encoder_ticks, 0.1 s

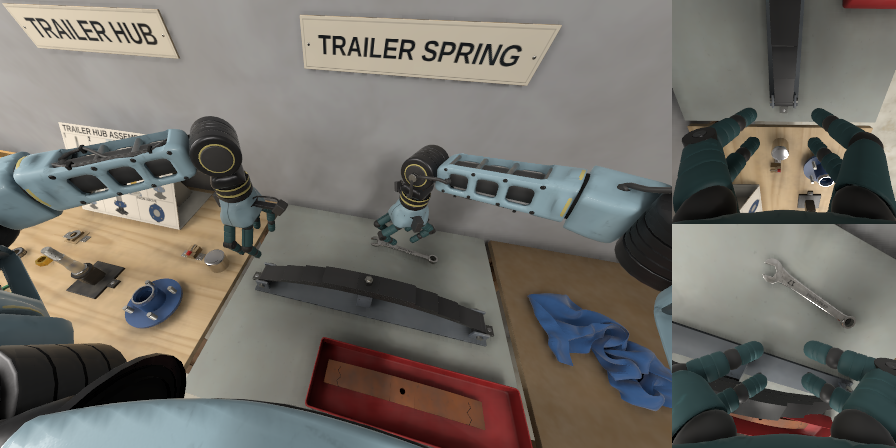R joints 99 19 -109 82 -79 75 -52, 510 -60 137, 0 0 -100, 38 -93 0, 34, tips 19 -25 110, 19 25 110, -19 25 110, -19 -25 110. L joints 104 73 -99 127 96 -91 54, 379 260 211, 0 0 -100, -100 0 0, 56, tips 19 36 131, 19 -36 131, -19 -36 131, -19 36 131. Torso joints 711. Base. Camera 129 20 608, 63 15 -76, 23 -97 0
3173,2270,805,2983,1148,2905,1451,34,19,-25,110,19,25,110,-19,25,110,-19,-25,110,3236,2876,924,3497,3143,1011,2666,56,19,36,131,19,-36,131,-19,-36,131,-19,36,131,711,0,0,2048

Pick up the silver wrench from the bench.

3122,2249,800,2886,1129,2884,1054,35,19,-26,110,19,26,110,-19,26,110,-19,-25,110,3235,2876,923,3497,3142,1012,2665,57,19,37,131,19,-36,131,-19,-36,131,-19,36,131,712,0,0,2048
